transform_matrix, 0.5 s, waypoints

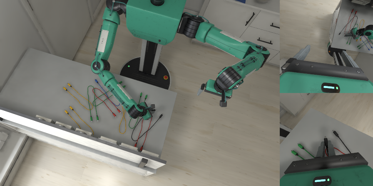R 543 167 65, -43 47 -77, 74 67 0, 12. L 532 418 505, 0 0 -100, 0 -100 0, 110. Base. Camera 1031 149 1468, -39 -7 -92, -30 95 6
right matrix: -0.518 0.739 -0.432 0.543 0.571 0.674 0.469 0.167 0.637 -0.004 -0.771 0.065; gripper: 0.012
left matrix: 1.000 0.000 -0.002 0.532 0.000 -1.000 -0.002 0.418 -0.002 0.002 -1.000 0.505; gripper: 0.110
base: 0.000 0.000 0.000

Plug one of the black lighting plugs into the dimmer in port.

right matrix: -0.055 0.997 -0.052 0.576 0.765 0.076 0.640 0.105 0.642 -0.005 -0.767 0.103; gripper: 0.000
left matrix: 1.000 0.000 -0.001 0.532 0.000 -1.000 -0.001 0.419 -0.001 0.001 -1.000 0.504
base: 0.000 0.001 0.000
